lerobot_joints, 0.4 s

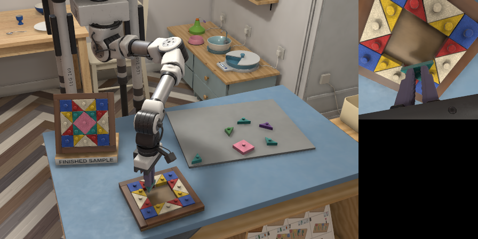R joints -33 104 106 77 73 78 -85, 848 -39 64, 0 0 -100, 71 -70 0, 11. Torso joints 678. Base. Camera 1786 -343 936, -77 33 -54, 39 92 1
{"j1.pos": -32.7, "j2.pos": 103.7, "j3.pos": 106.4, "j4.pos": 76.5, "j5.pos": 72.6, "j6.pos": 77.9, "j7.pos": -85.3, "grip.pos": 10, "t1.pos": 677.6, "forward.pos": 0.0, "left.pos": 0.0, "turn_left.pos": 0.0}

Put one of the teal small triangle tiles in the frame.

{"j1.pos": -32.1, "j2.pos": 102.3, "j3.pos": 107.4, "j4.pos": 76.1, "j5.pos": 73.5, "j6.pos": 76.6, "j7.pos": -85.6, "grip.pos": 0, "t1.pos": 677.6, "forward.pos": 0.0, "left.pos": 0.1, "turn_left.pos": 0.0}
